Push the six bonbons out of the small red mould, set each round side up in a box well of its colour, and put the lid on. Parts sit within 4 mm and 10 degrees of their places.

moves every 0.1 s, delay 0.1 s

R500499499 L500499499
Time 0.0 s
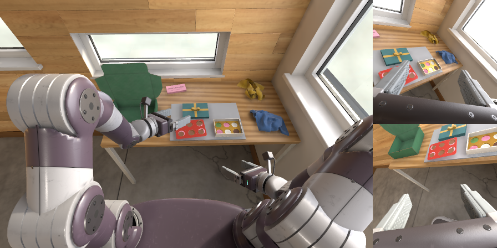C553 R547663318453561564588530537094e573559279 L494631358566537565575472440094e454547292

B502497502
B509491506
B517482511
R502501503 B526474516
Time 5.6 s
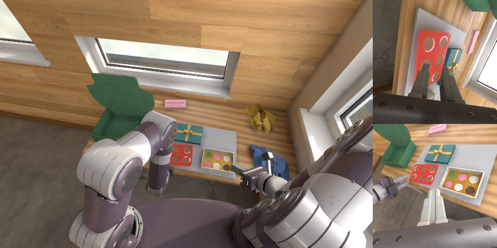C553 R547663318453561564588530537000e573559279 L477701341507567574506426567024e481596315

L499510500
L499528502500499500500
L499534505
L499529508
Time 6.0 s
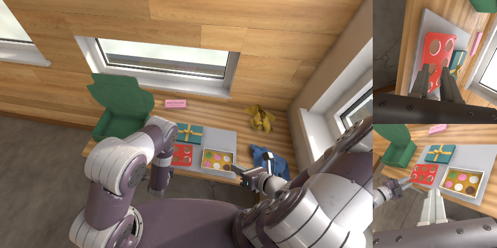C553 R547662318453561564588530537000e573558279 L477713343507567574506426567024e481606317

L499521509
L500513510
L500508509
L500504507
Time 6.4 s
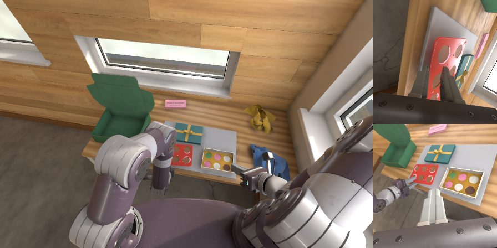C553 R547663318453561564588530537000e573559279 L477718347507567574506426567024e480613319

L500497506
L500489506
L500488505
hold
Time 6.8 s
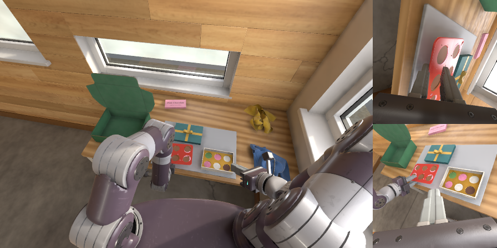C553 R547663318453561564588530537000e573559279 L477716350507567574506426567024e478609320

hold
hold
L500499500500500500476
hold
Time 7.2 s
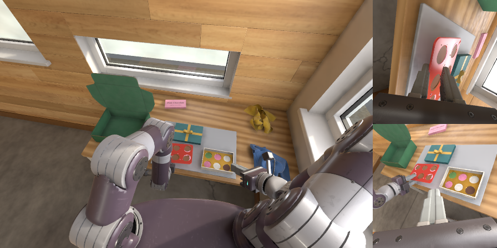C553 R547663318453561564588530537000e573559279 L477715350507567574506426567022e478609320

hold
hold
hold
hold
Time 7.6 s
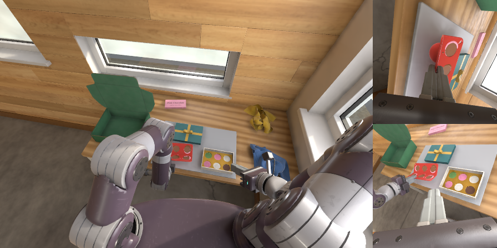C553 R547663318453561564588530537000e573559279 L477715351507566575506425566003e479609320

L502485500500497494500
L505468502501495489500
L507461504502495486500
L508460504504495486500
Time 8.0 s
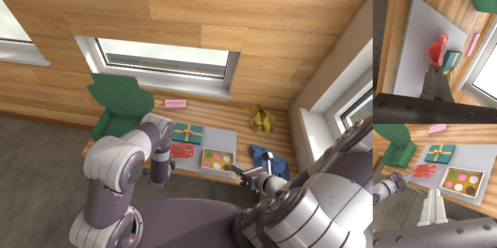C553 R547663318453561564588530537000e573559279 L480702352512563577489424564002e477599318

L507459504504495486500
L507462505503493484500
L504476504500484474500
L501491501495475464500
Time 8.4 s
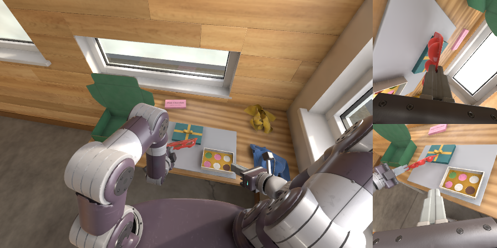C553 R547662318453561564588530537000e573559279 L482689353516558580452433558002e476587315

L500498500493472460500
L500500500492472460500
L500500499492472459500
L499499499493472459500
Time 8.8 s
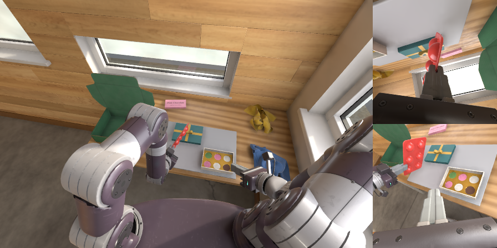C553 R547662318453561564588530537000e573559279 L482689353516558580409478535002e476587314

L499498499493472459500
L500499499492472459500
L500499499492472459500
R497500501500499499500 L499499499492471459500
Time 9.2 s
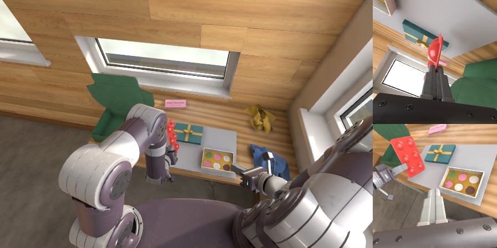C553 R547662318453561564588530537000e573559279 L482689353517558580408539491002e475587313

R483507513498493497500 L499499499493472459500
R468514525496487495500 L500500500493473461500
R461518530496484494500 L502507502495480471500
R461520530496484494500 L504515503497487481500
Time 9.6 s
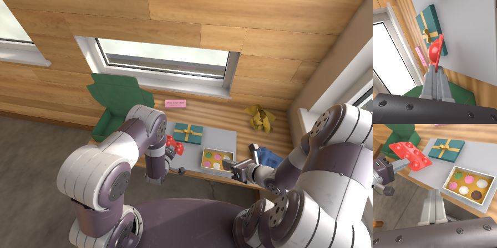C553 R535668328447567552582526550000e564561290 L483691354517558580452576456002e476589313

R462523529497485494500 L506518502498490486500
R463524528497485494500 L506518502498491487500
R465525527497485494500 L505519501498491487500
R466528527497485494500 L504520499498492487500
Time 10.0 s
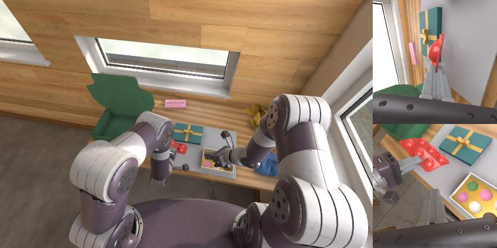C553 R519679340443574535571523567000e551569305 L485700355516557580477581447002e479598314

R467529527497486494500 L502520495498494491500
R467531527497486494500 L500521490499497495500
R468532526497487494500 L499519490
R469534525497487495500 L499517492
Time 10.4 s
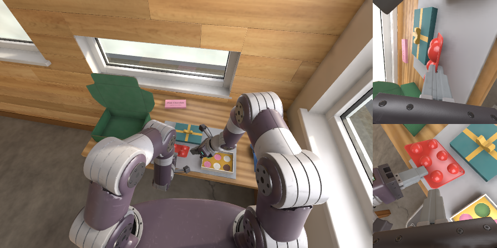C553 R504693352444581518557522579000e540581319 L486709352517557580488582444002e480608314

R470535525497487495500 L499515493
R473533523498488495500 L499513495
R484520514499493497500 L499507497499500500500
hold
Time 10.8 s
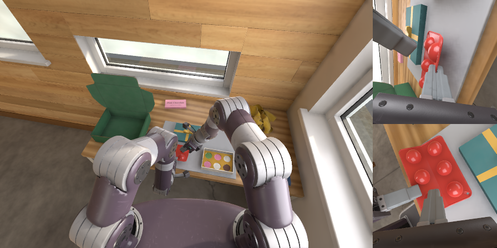C553 R493707361447585504544523587000e532595328 L486715350517558580488582444002e481613313

L500499498500499500500
R501499500
L500499499
hold
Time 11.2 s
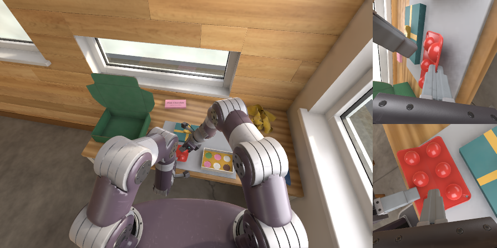C553 R493707361447585505544522587000e531596328 L485715350517558580488582444002e481613314

hold
hold
L500498499
hold
hold
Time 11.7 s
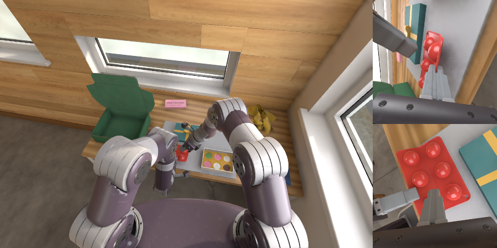C553 R493707361447585505544522587000e531596328 L485714350517558580488582444002e481613314

hold
R496504492
R493510487
R494511487
